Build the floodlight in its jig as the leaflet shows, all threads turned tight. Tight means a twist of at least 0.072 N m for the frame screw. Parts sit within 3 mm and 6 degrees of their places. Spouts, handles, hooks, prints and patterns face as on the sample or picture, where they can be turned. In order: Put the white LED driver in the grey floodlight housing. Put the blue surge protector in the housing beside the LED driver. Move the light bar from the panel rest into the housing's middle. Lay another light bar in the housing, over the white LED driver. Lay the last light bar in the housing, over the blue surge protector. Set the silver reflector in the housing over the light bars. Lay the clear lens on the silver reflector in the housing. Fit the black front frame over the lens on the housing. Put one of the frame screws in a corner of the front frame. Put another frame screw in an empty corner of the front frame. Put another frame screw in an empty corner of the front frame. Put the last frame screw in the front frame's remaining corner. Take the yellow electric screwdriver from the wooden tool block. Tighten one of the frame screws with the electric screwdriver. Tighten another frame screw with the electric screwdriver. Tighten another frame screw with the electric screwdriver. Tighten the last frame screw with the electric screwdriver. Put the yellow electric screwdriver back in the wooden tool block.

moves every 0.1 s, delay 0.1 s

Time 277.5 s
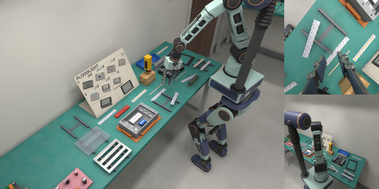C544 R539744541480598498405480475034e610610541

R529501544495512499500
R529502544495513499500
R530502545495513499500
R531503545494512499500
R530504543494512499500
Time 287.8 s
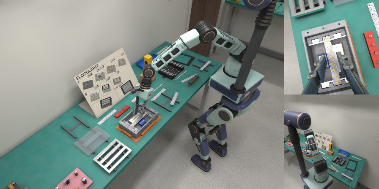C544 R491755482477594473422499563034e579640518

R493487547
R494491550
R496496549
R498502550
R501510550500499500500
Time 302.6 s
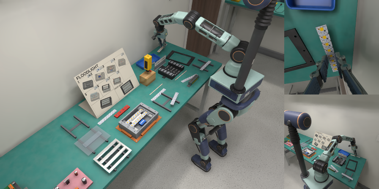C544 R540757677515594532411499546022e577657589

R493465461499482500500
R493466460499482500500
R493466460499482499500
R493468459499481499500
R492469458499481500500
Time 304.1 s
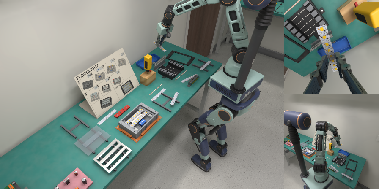C544 R527712604479594528417498444022e614609552

R489488450500482500500
R489489449499482500500
R489492449499481499500
R489494450499481500500
R488496449499481500500
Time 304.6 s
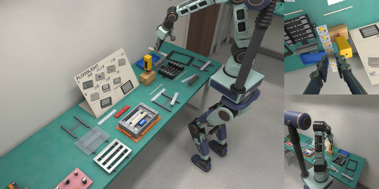C544 R521707577471594519442499419022e621606548

R489499449499481500500
R488502449499482500500
R488504449499482500500
R488507449499481500500
R489509450500481500500
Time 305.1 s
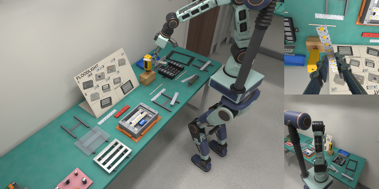C544 R515708548467594507474498404022e619606545

R489512450499481500500
R489514451499482500500
R488516452499482501500e482507491
R489519452499481501500
R489522453499481500500
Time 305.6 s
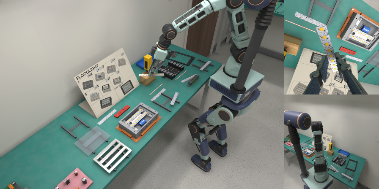C544 R510716521466594495509498400022e610610541

R489523455499481500500
R489525456499481500500
R489527457500482501500
R489529458500482501500
R490531459499481500500
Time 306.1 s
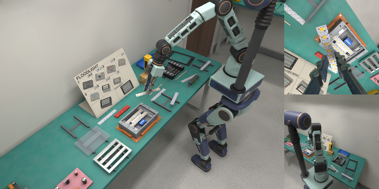C544 R504729499470594484540498408022e598617538

R491533461499481500500
R490534463499482500500
R491535465499482500500
R492536469499483500500
R494531477499486501500
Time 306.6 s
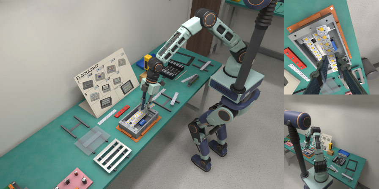C544 R499750477479594474571496430022e577636533

R496522486499490501500
R498511494
R499503498
R501500500
hold
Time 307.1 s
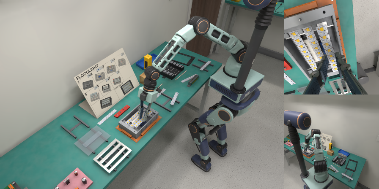C544 R498756472481594471577496437022e573642533

hold
R500503500
R500507499500500501500
R500513499
R500516499
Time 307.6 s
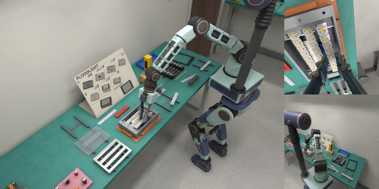C544 R498758472480594471577497437022e573642532

R500514500
R500509500
R500504500
hold
hold
R500501500500500500510
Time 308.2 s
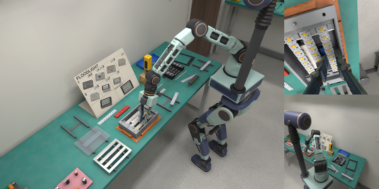C544 R498763472480594471577497437022e571645532

R500501500500500500504
hold
hold
R500495499
R500486499
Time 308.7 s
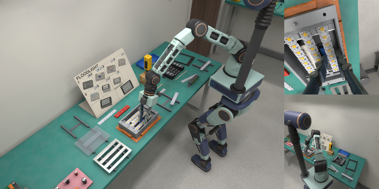C544 R498763472480594471577497436026e572645532

R500476500
R500470501
R500471500
R500476500
R500485500
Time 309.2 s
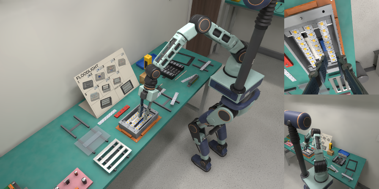C544 R499750472480594471577497437026e576638533

hold
hold
hold
hold
hold
B499502500
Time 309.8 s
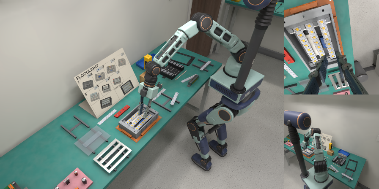C544 R498747472480594471577497437026e577637533

B498505500
B497508500
B496512500
B495515500
B494518500
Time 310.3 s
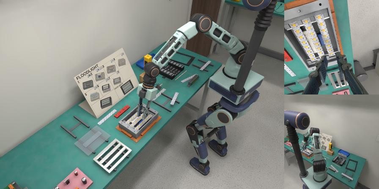C544 R496747468480594471577497437026e574637529

R500500500 B493521500
B492524500
B491527500
B490529500
B489531500
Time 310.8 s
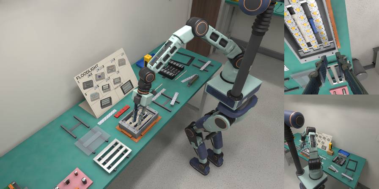C544 R488747455480594471577497437026e567637517

B489533500
B488535500
B488536500
B487538500
B487538500
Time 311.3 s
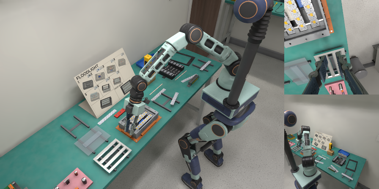C544 R479747440480594471577497437026e558637503

B487539500
B487539500
B487539500
B487538500
B487538500
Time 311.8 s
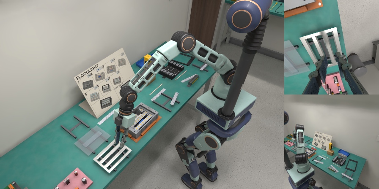C544 R468747421480594471577497437026e547637484

B488537500
B488536500
B488534500
B489532500
B490530500
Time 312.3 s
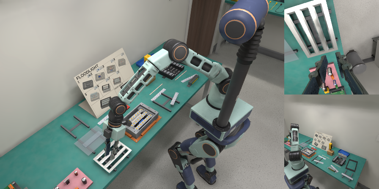C544 R457747403480594471577497437026e536637466

B491528500
B492525500
B492522501
B493519500
B494517500
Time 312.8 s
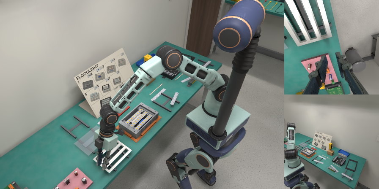C544 R449747390480594471577497437026e528637452

B496514500
B497510500
B498507500
hold
hold
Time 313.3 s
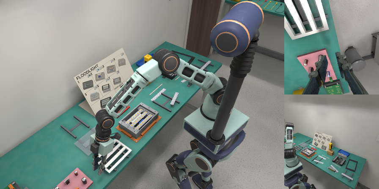C544 R446747385480594471577497437026e524637446

hold
hold
hold
R503504509502500498535
R507508519505500497500
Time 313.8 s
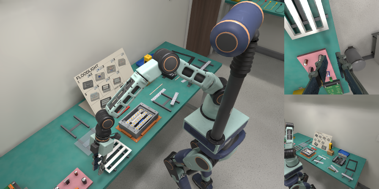C544 R447748386481594472577497437028e524637446

R510512529507500495500
R513514534509500494500
R514516538510500493500
R515516539511500492500
R514515539510500492500
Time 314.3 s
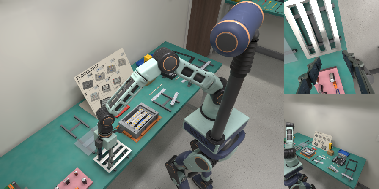C544 R453756405492599489577499436061e524638447

R512514535509500494500
R509511528508500495500
R507507518506500496500
R503504509
R501501504
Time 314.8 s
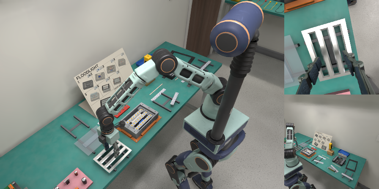C544 R457761418500600500577500436061e523639448

hold
hold
R500508499
R500515499499499500500
R500517500
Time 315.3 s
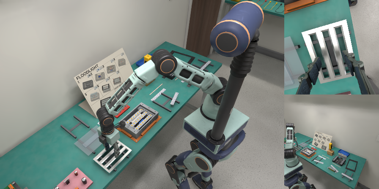C544 R457763418500600500577500436061e522640447

R500513500
R500509500
R500507500
hold
hold
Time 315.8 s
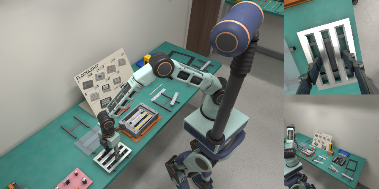C544 R457769418500600500578500437061e520644447

R500500499500500501460
R500500499500500501460
R500500500500500500460
R500500501500500500490
R500500500500500500490
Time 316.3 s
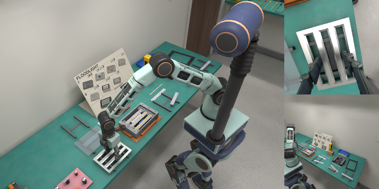C544 R457769418499600500578500437056e520643447

R500500500500500500490
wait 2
R500496500
R501490501
R503477505
R506467511
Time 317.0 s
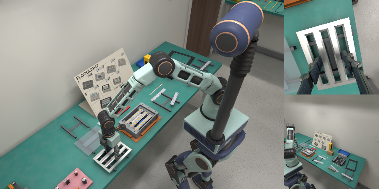C544 R458766419499600500578500437056e522640448

R511462521
R516463530501500499500
R520469537
R524477540
R526486543
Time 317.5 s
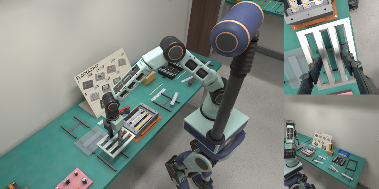C544 R464748431499600500578501437056e532627456

R526493545
R526500545
R527504545
R528508544
R527512543
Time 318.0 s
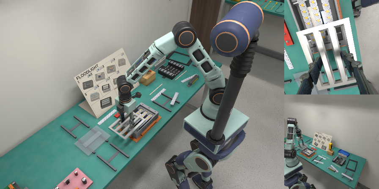C544 R480746458499600500578501437056e546617469

R525515541
R523517537
R518518528
R511516517
R505510508
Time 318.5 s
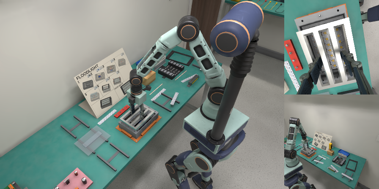C544 R491754476499600500578501437056e548617476

hold
hold
hold
R500503500
R500507500499500500500
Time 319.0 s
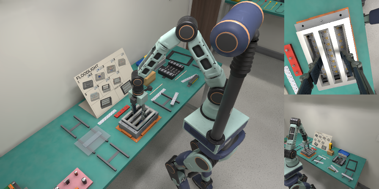C544 R492756478499600501578501437056e547618477

R500511500
R500512500
R500510500
R500506500
R500502500
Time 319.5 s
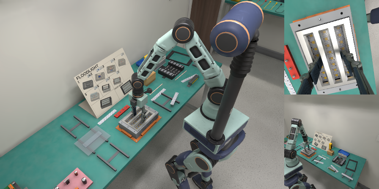C544 R492762479500600500578500437056e544620478

hold
hold
R500501500500500500510
R500501500500500500505
R500500500
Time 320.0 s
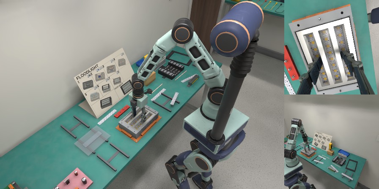C544 R492762479499600500578500437063e544621478

hold
R500498500
R500492500
R499485499500500500485
R492482497
